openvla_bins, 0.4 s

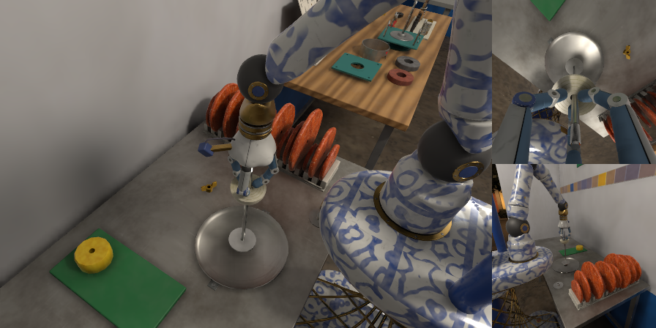R 5 44 678, -7 70 71, 28 -67 69, 18, tips 0 -20 143, 13 7 142, -14 7 141. Base. Camera 767, 7 -70 -71

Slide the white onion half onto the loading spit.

128 125 120 144 133 125 86 128 120 130 136 133 130 119 133 130 128 128 128
